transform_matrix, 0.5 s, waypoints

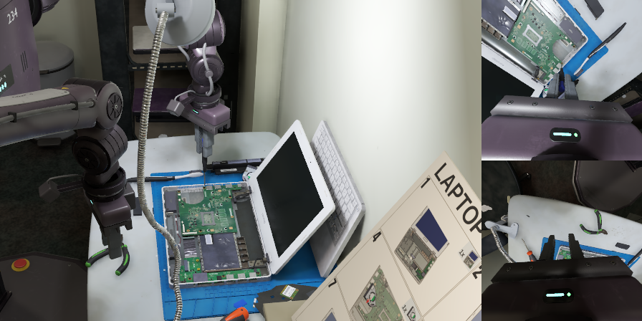R 365 -161 150, 0 0 -100, -64 77 0, 26. L 439 197 122, 1 -1 -100, -84 54 -1, 11. Base. Camera 718 -893 916, -14 79 -59, 98 21 4
right matrix: -0.766 -0.642 0.000 0.365 -0.642 0.766 0.000 -0.161 0.000 0.000 -1.000 0.150; gripper: 0.026
left matrix: -0.541 -0.841 0.005 0.439 -0.841 0.541 -0.005 0.197 0.002 -0.007 -1.000 0.122; gripper: 0.011
base: 0.000 0.000 0.000

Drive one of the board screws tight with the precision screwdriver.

right matrix: -0.766 -0.642 0.000 0.365 -0.642 0.766 0.000 -0.161 0.000 0.001 -1.000 0.150
left matrix: -0.637 -0.771 0.003 0.438 -0.771 0.637 -0.004 0.196 0.001 -0.004 -1.000 0.113; gripper: 0.000
